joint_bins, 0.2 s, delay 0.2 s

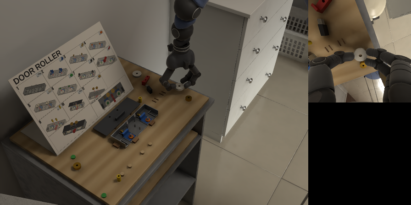R joints 23 133 -73 128 -36 10 -70, 200 -757 52, 0 0 -100, -98 22 0, 27, tips 0 -25 158, 15 25 160, -15 25 160. Torso joints 625. Base. Camera 956 56 1023, -44 -57 -69, -79 61 0

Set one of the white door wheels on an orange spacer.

120 122 152 127 117 130 142 21 128 128 128 128 128 128 128 128 128 128 128 128 128
